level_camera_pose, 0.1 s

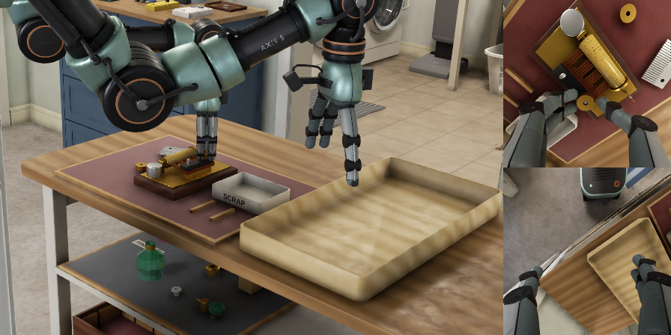R 139 436 1148, 0 100 0, -26 -1 97, 126, tips 0 -75 146, 12 74 147, -12 74 147. L -71 613 1623, 0 100 1, -9 -1 100, 28, tips 0 23 146, 12 -22 147, -12 -22 147. Base. Camera 693, 1 37 93, 100 -4 0
R535609537500600500474499597126t500500500i500500500m500500500 L482653656500600501491499600028t500500500i500500500m500500500 B500500500

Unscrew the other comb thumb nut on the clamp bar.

L482653656499600500538500592028t500499500
